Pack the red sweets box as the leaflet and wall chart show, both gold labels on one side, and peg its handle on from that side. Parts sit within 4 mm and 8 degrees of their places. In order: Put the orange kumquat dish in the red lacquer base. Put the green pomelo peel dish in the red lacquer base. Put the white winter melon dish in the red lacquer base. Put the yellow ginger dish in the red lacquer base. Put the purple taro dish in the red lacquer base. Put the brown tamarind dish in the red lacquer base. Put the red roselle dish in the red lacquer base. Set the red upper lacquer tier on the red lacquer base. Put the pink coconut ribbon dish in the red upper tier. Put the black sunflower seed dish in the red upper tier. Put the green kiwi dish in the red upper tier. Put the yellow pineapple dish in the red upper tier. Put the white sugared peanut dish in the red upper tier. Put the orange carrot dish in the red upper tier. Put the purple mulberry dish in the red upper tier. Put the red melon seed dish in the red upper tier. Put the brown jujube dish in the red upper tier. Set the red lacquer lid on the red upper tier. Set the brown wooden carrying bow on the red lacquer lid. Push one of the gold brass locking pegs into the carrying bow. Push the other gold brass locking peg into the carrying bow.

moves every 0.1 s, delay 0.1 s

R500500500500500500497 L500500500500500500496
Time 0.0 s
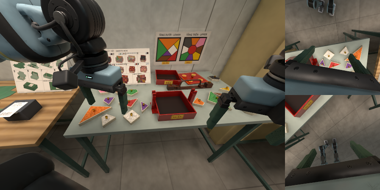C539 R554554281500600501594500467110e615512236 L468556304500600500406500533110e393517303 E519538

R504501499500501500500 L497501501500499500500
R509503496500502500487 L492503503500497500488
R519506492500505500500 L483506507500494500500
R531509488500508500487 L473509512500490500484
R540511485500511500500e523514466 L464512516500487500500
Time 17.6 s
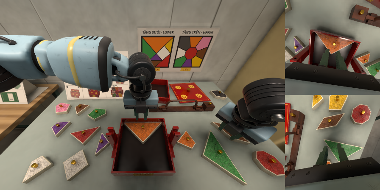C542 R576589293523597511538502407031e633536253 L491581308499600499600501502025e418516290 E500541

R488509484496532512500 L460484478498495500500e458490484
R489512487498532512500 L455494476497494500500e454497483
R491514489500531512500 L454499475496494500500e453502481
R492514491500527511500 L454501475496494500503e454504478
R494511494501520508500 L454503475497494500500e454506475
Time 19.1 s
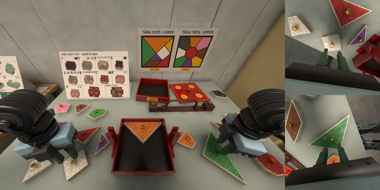C542 R570597285500600500470500404031e637541246 L433597274505599486595500532031e361533252 E500541

hold
hold
hold
R502500500499501497500
R505499499498503492500
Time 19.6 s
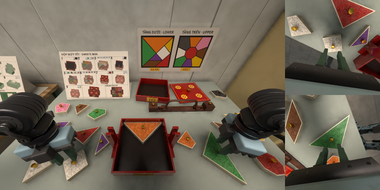C542 R570597285501600500470500405031e636541247 L433597274505599486595500532031e360533252 E500541

R507499498496506486500
R509499497494508482500
R508498497494508484500e485491524
R506498498495505489500 Le501496500
R503499499498502495500
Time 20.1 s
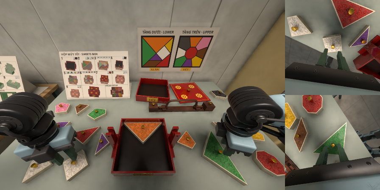C542 R574596284525596489459501409031e630537258 L433597274505599486595500532031e361533252 E500542

hold
hold
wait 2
R500505500500500500497
R500510500500500500495
R500517500
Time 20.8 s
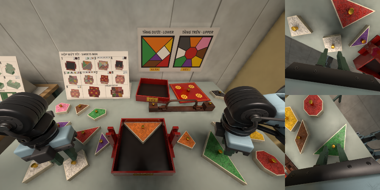C542 R574598284527596489459501409025e630538259 L433597274505599486595500532031e361532252 E500541

R500521500
R500518500
R500513500
R500507500
hold
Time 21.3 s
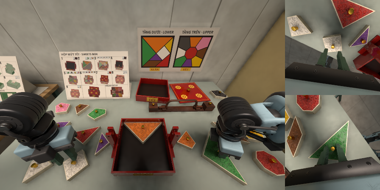C542 R574606284527596489459501409026e629542260 L433597274505599486595500532031e361532252 E500541

hold
R500500500500500500475
hold
hold
hold
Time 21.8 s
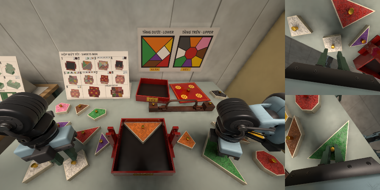C542 R574607284527596489459501409013e629542260 L433597274505599486595500532031e361532252 E500541

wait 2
R500492500
R499484500500499500500
R493472501500491500500
R486463503499481500500
R479458504500472500500e485474515 L499500500
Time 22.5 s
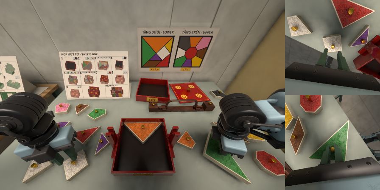C542 R572598284527596491467501406013e628538262 L433597274505599486595500532031e360532252 E500541

R476458505500467500500
R475458505500466500500
R473460505500465500500
R471464505500466500500
R468468505500466500500e478478514
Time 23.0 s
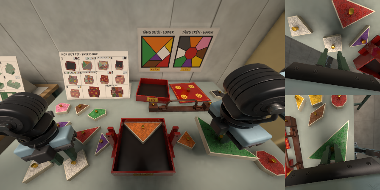C542 R559576287528596509528501404013e618525270 L432597274505599486595500532031e360532252 E500541

R465473505500466500500
R462478506500465500500
R459484506500465500500
R456489506500466500500e471491518
R453494505500466501500e469495518
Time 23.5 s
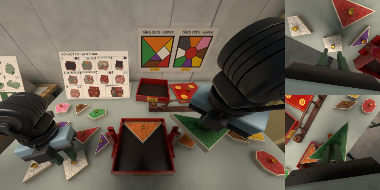C542 R538564289517596524581501441013e604517279 L432597274505599486595500532031e360532252 E500541

R450497505500466501500e468499519
R451502505500466500500e468504519
R452506505500466500500e469508518
R454512504500465500500e472512516
R456516503500465501500e475515514
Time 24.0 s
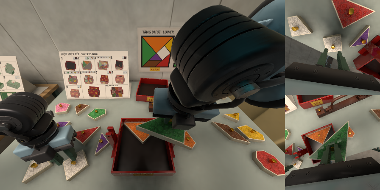C542 R512564292499596529600500501013e587520289 L432597274505599486595500532031e360532252 E500541

R460521503500466501500
R462524503500466500500
R464530502500466500500
R465534502500466501500
R469535501500467501500
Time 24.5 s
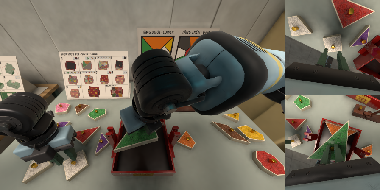C542 R491577293482596523579500561013e575532295 L432597274505599486595500532031e360532252 E500541

R473533501500471500500
R482526501500480500500
R490518501500489500500e494508501
R497509500500495500500e497502500
hold
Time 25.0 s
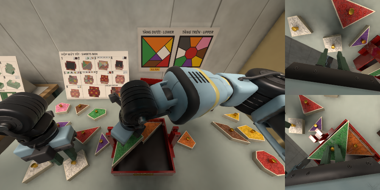C542 R480592294475596515550500587013e570541297 L432598275505599486595500532031e361533252 E500541

hold
hold
R500500500
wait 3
R500500500
R499502500
R499504500
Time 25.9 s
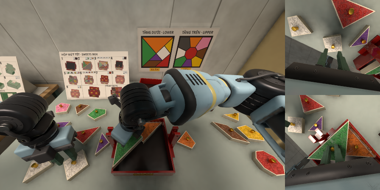C542 R480592294475596514550500587013e570541297 L432598274505599486595500532031e360532252 E500541

R500505500
R500505500
R500505500
R500505499
R500504499
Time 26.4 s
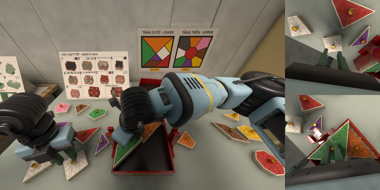C542 R480595294475596514550500587013e570543297 L432598274505599486595500532031e360532252 E500541

R500504500
R500505500
R500505500
R500505500
R501505500
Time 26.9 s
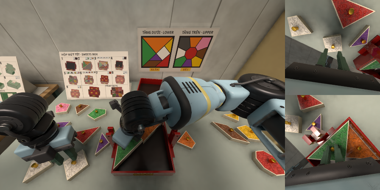C542 R480598294475596514550500587013e570545297 L432598274505599486595500532031e360532252 E500541

R501505500
R500505500
R500505500
R500505500
R500505500
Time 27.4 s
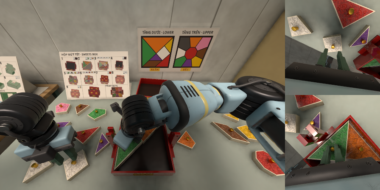C542 R480601294475596514550500587013e570547297 L432598274505599486595500532031e360532252 E500541

R500505500
R500505500
R500505500
R500504500
R500504500
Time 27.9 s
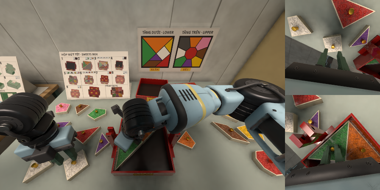C542 R480604294475596514550500587013e570548297 L432598274505599486595500532031e360532252 E500541

R500504499
R500503499
hold
hold
hold
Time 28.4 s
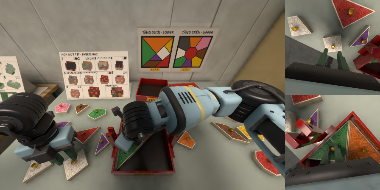C542 R480605294475596514550500587013e570549297 L432598274505599486595500532031e360532252 E500541

hold
hold
R500500501500500500510
R500500501500500500509
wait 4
L500504500500500500497
L500510500
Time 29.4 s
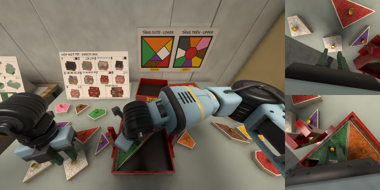C542 R480605294475596514550500587022e570549297 L432598274505599486595500532031e360533252 E500541

L500517500
L500521500
L500519500
L500513500
L500506500
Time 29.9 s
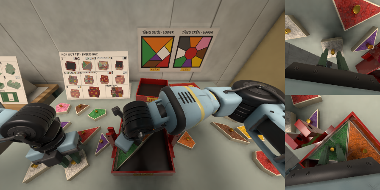C542 R480605294475596514550500587022e570549297 L432607274505599485595500532028e361536254 E500541

L500502500500500500497
L500500500500500500497
L500500500500500500475
hold
hold
